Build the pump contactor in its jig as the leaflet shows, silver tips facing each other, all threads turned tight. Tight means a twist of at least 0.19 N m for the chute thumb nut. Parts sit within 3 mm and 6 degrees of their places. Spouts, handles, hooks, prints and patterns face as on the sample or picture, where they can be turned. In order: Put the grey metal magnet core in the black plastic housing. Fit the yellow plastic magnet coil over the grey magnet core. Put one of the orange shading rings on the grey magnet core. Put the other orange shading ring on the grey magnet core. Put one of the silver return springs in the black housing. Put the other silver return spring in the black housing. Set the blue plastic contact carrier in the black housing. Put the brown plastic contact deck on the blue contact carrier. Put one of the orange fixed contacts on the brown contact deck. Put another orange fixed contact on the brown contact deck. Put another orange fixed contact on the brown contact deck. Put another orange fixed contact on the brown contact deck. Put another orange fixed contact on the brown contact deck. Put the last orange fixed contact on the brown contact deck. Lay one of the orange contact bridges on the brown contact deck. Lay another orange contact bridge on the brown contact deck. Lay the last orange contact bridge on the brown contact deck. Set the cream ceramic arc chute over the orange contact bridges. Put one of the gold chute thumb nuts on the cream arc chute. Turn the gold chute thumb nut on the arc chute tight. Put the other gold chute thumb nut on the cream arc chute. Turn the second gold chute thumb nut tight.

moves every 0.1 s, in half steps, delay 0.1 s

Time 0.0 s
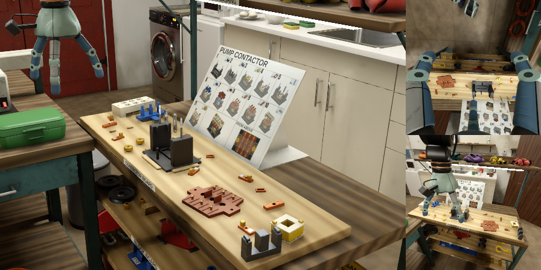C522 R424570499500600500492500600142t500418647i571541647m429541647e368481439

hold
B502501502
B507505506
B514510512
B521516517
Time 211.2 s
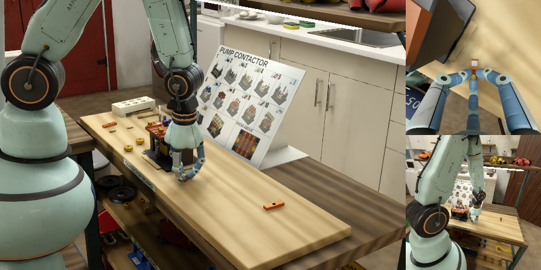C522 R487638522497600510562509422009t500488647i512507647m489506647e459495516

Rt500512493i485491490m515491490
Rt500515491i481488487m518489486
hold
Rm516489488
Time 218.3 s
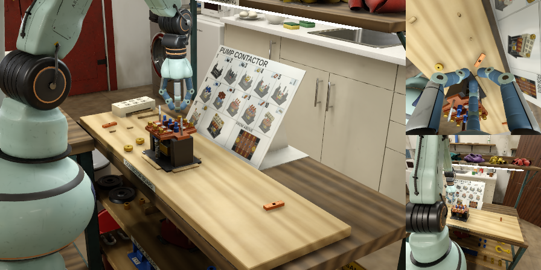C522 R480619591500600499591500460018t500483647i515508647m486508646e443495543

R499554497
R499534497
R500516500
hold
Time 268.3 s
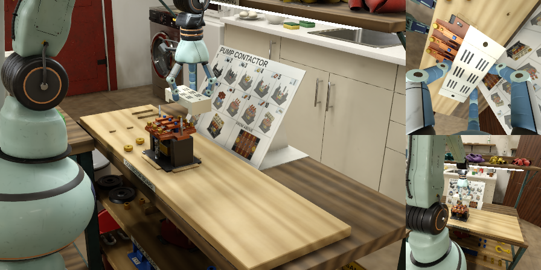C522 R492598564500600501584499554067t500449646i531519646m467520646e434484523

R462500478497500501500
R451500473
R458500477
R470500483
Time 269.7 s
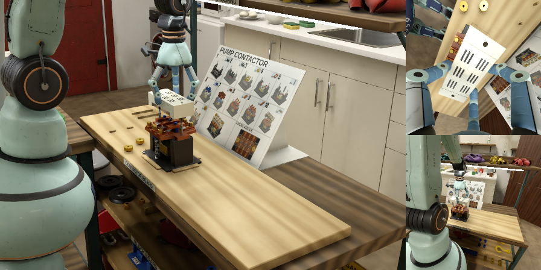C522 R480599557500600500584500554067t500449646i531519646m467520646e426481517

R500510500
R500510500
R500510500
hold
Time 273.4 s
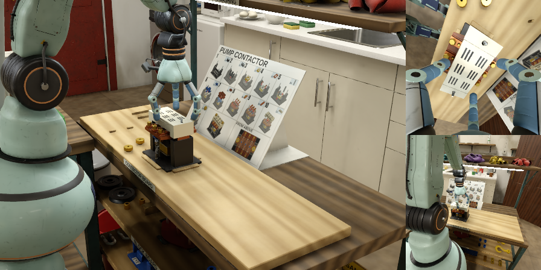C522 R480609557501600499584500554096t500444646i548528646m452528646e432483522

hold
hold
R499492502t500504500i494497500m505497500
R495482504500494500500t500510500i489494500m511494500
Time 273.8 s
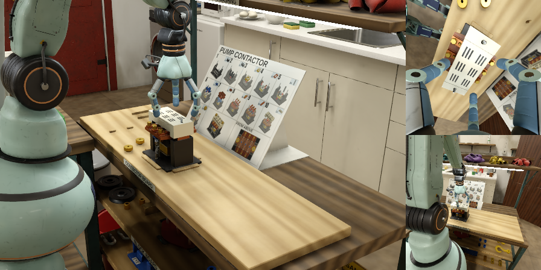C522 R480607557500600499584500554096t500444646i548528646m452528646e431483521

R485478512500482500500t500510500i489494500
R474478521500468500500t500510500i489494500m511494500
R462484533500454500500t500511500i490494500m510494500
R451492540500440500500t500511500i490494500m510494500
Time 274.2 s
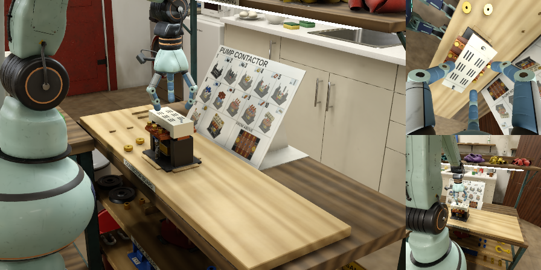C522 R477603559501600500577500564072t500455647i537522646m462522647e427482519

R441496547500428500500t500512500i490494500m510494500
R436498551499420502500t500512500i491495500m509495500
R434500555499418502500t500503499i497498499m504498499
R436506554502418501500t500507498i490494497m510494497
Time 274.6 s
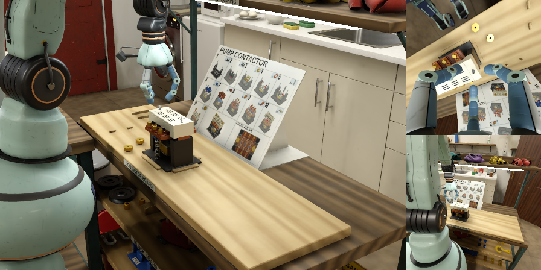C522 R465601569501600499534500594045t500469647i526515646m474515647e424481519

R444532547502428501500t500502499i498499499m503498499
R456562536501446503500t500508498i492495497m508495497
R476586523501468503500t500500502i502501502m498501502
R492596509500488500500t500501500i497498500m503498500
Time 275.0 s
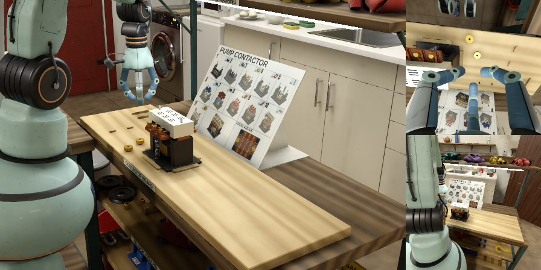C522 R453608579501600500482500598031t500475645i520512644m480511645e426483526

R497590501t500497501i504502502m497502502
R498572499502500501500m497502501
R501550498t500499501
R501530498
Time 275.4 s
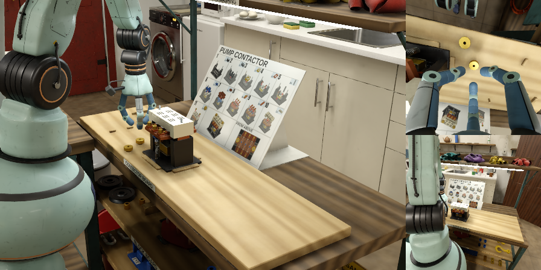C522 R451627580500600500476501597033t500474646i521512646m480512646e434490540

R500514500
hold
hold
hold
hold
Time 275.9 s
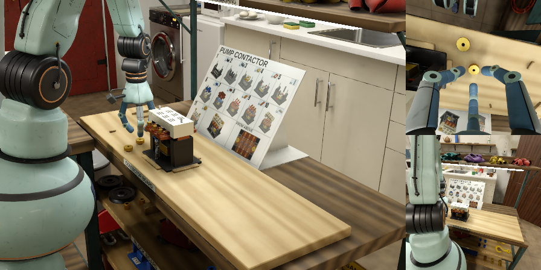C522 R452631580500600500476500597036t500474647i522513646m478513646e436492543

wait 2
R500506500500506500500
R501514503500510500500
R501526503500512500500
R501532503500510500500
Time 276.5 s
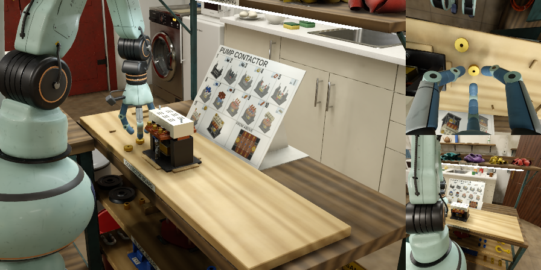C522 R452633581500600500481500598036t500474647i522513646m478513646e436493545

R500528500500506500500
R500520500
R498510499
R500504500
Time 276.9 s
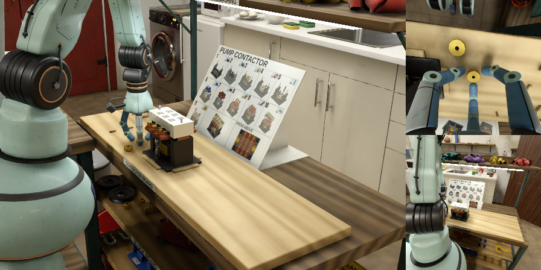C522 R452639581500600500485500599036t500474647i522513646m478513646e439496549

hold
hold
Rt500505500i497498501m504498500
hold
Rt500505500i496498500m504498500
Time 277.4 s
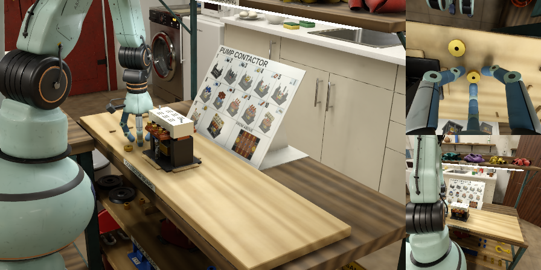C522 R452639581500600500485500599034t500475647i522513646m478513647e439496550

Rt500505500i495497500m504497500
Rt500505500i495497500m504497500
Rt500505500i495497500m504497500
Rt500503499i496498498m504498498
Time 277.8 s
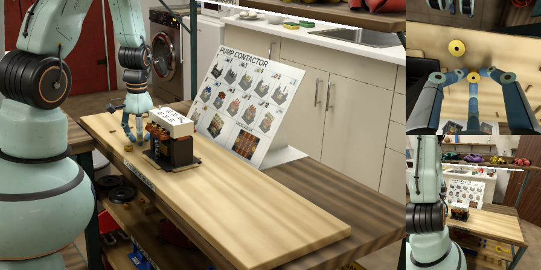C522 R452639581500600500485500599023t500481647i518510647m482510647e439496550

Rt500508496i489494494m511494494
Rt500514492i482490489m518490489
Rt500515492i481489489m519489489
hold
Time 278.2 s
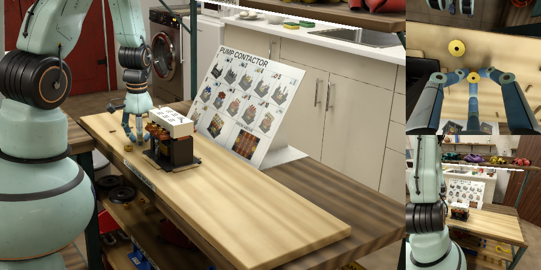C522 R452639581500600500485500599020t500483646i516509646m484509646e439496550

Rm519489489
hold
hold
R500488500
R500474500
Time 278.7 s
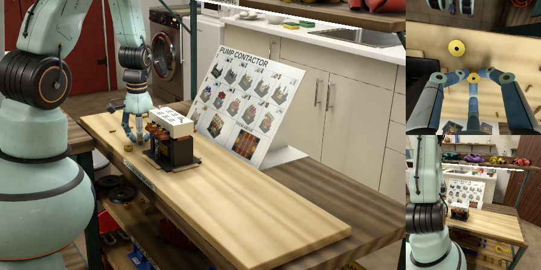C522 R452639581500600500485500599020t500483646i516509646m484510646e439496550

R500452500
R500432500
R500412500
R502398497500496500500
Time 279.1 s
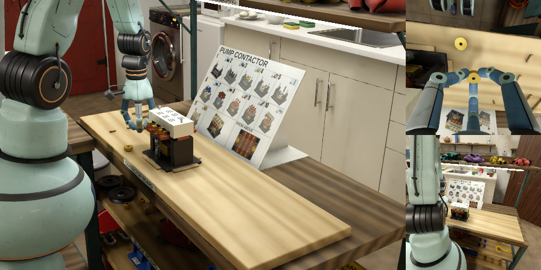C522 R452627581500600500485500599020t500483646i516509646m484510646e435491542

R510394488500486500500
R522402474500472500500
R543426452498448499500
R558450433497428501500
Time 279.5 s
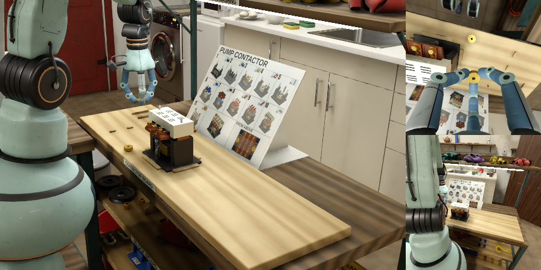C522 R455605577501600501469499595020t500483646i516509646m484510646e425482524

R566466424497418501500
R568474420498416499500
R570476417498414499500t500513494i482491490
R568476420498416499500
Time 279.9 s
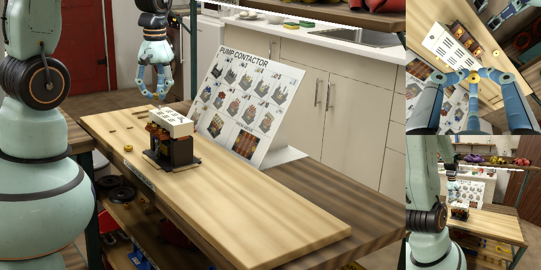C522 R469597560500600501420499560020t500483646i516509646m484510646e421480514

R564480427498422499500
R556486436499432497500
R543504449498446496500
R533518464497460498500
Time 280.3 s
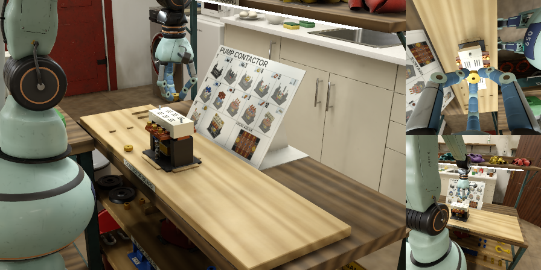C522 R482593545500600501400499510020t500483646i516509646m484509646e420480512

R519526481498478499500
R507526493498492499500
hold
R498504499
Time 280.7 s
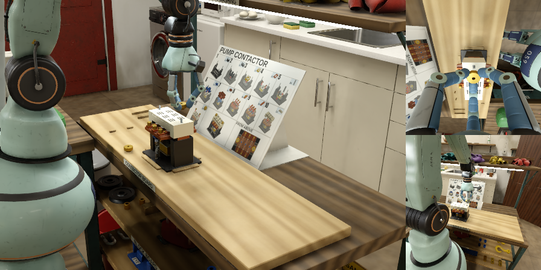C522 R485599542500600500400500495020t500483646i516509646m484509646e424480514

hold
hold
hold
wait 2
R502508501500494500500
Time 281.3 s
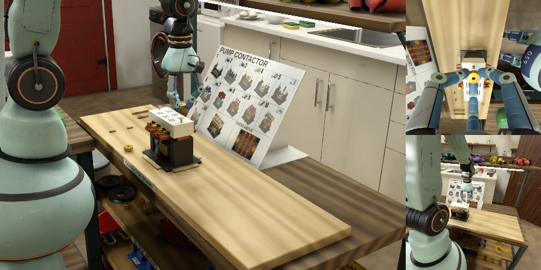C522 R485599542500600500400500495020t500483646i516509646m484509646e424480514

R502518501500488500500
R500524500502486501500
R500526500502486501500
R500522500500490500500
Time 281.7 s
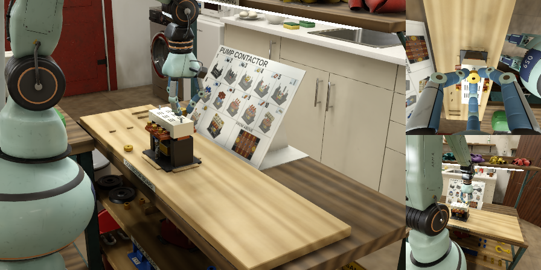C522 R485603542500600500401500487020t500483646i516509646m484509646e427481515

R500514500
R500510500
R500512500
hold
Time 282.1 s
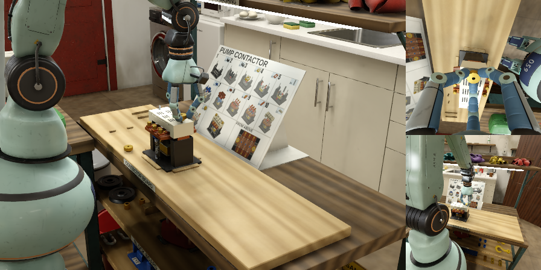C522 R485606542500600500401500484020t500483646i515509646m483509646e429482516

hold
hold
R500502500500522500500
R500502500500550500500
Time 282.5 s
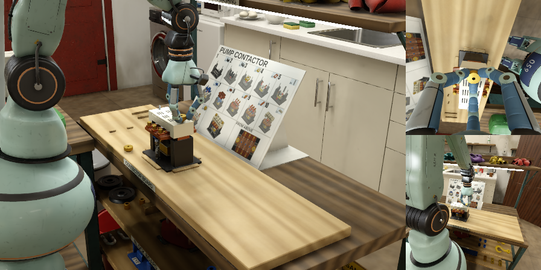C522 R485606542500600500401500486020t500483646i516509646m484510646e430482517

R501502498500578500500
R501502498500598500500
R500502500500608500500
R500502500500610500500
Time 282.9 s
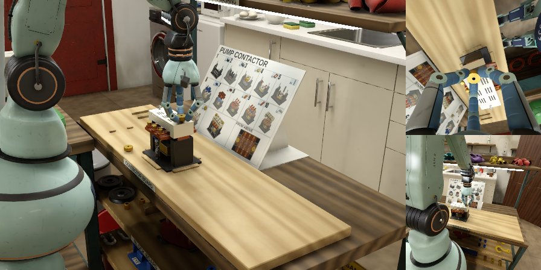C522 R485606542500600500411500545020t500484646i516509646m484510646e430482517

R500502500502610501500t499512494i481492490m519488488
R500502500502612501500
R500502500500612500500
R500502500499612502500
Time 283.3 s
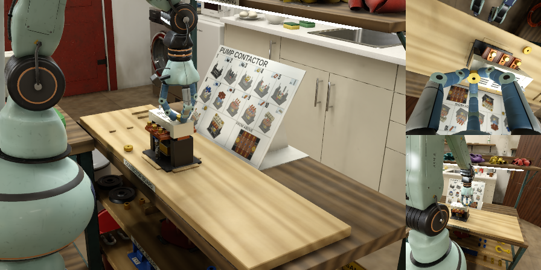C522 R485606542500600501473499596020t500483646i516509646m484510646e429482516

R500502500502610501500
R500502500502612501500
R500500500500612500500
R502502501499612502500
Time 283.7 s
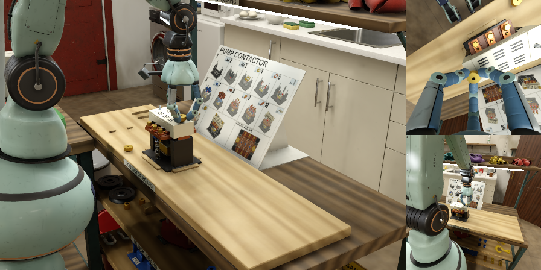C522 R485606542500600501552499585020t500483646i516509646m484510646e429482516

R502502501502610501500
R500500500502610501500
R500500500500610500500
R502502501500610500500
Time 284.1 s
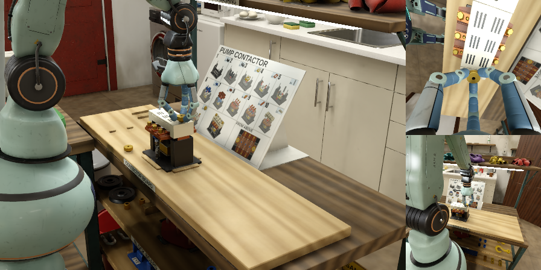C522 R485606542500600500598500519020t500483646i516509646m484509646e429482517

R502502501502610501500
R502500501502608501500t499513493i481493490m518489489
R502500501500610500500
R502500501500610500500
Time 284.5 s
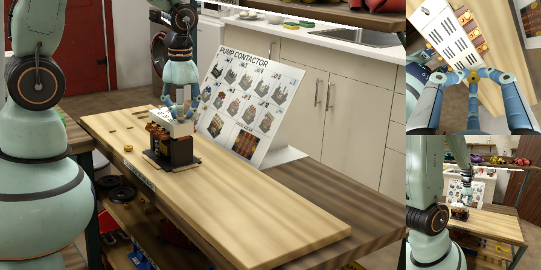C522 R485606542500600500581500441020t500483646i515509646m484509646e430482517

R500500500500608500500
R501500498500610500500
R501500498502610501500
R501500498502610501500
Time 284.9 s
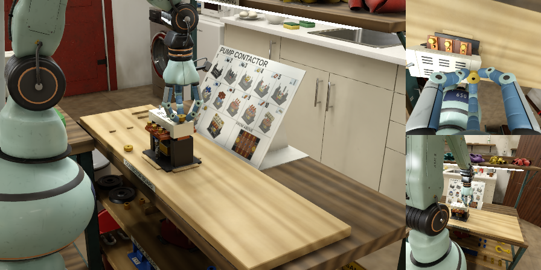C522 R485607542500600500512500401020t500483646i515509646m483509646e430482517

R501500498500610500500
R500500500500606500500
R500500500500586500500
R500500500500562500500
